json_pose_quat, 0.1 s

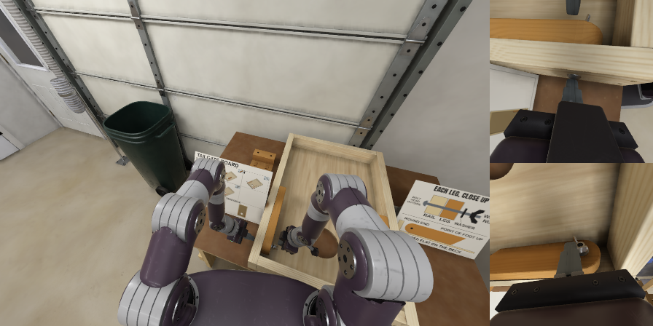R 337 -127 87, 16 26 -95, -96 26 -9, 0. L 359 14 60, 5 -60 -80, -94 25 -25, 0. Base. Camera 24 8 926, 68 6 -73, 9 -100 0
{"right": {"position": [0.337, -0.127, 0.087], "rotation": [0.147, -0.605, 0.781, 0.054], "gripper": 0.000}, "left": {"position": [0.359, 0.014, 0.060], "rotation": [0.162, 0.548, -0.773, 0.276], "gripper": 0.000}, "base": [0.000, 0.000, 0.000]}

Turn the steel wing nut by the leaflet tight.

{"right": {"position": [0.297, -0.116, 0.091], "rotation": [0.145, -0.605, 0.781, 0.056]}, "left": {"position": [0.358, 0.013, 0.060], "rotation": [0.163, 0.547, -0.773, 0.277]}}
